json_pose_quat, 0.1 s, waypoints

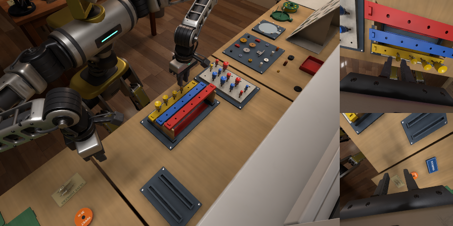R 340 -300 1023, 0 0 -100, 90 -44 0, 40. L 342 122 936, 0 -1 -100, -15 -99 1, 24. Base. Camera 635 -351 1527, -34 44 -83, 81 59 -2
{"right": {"position": [0.340, -0.300, 1.023], "rotation": [0.001, -0.847, -0.531, 0.001], "gripper": 0.040}, "left": {"position": [0.342, 0.122, 0.936], "rotation": [0.004, 0.997, -0.073, 0.001], "gripper": 0.024}, "base": [0.000, 0.000, 0.000]}

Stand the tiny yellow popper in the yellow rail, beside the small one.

{"right": {"position": [0.339, -0.300, 1.022], "rotation": [0.002, -0.848, -0.531, 0.001]}, "left": {"position": [0.350, 0.203, 0.940], "rotation": [0.006, 0.997, -0.073, -0.002], "gripper": 0.021}}
